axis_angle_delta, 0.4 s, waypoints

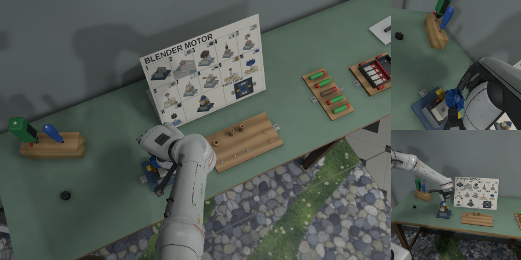R 646 -47 922, -1 -1 -100, 80 60 -1, 27, tips 24 34 155, 23 100 156, 9 64 89, -14 61 80, -31 59 72. Base. Camera 302 -98 1928, 39 -7 -92, -17 -99 0

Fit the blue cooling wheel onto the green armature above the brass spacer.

position: 0.0 -0.1 -0.8; gripper: 1.2; thumb: 0.0 0.6 -0.2; index: 0.0 -0.6 -0.1; middle: 0.0 0.0 0.0; ring: 0.0 0.0 0.0; little: 0.1 0.0 0.0
base: 0.0 0.0 0.0
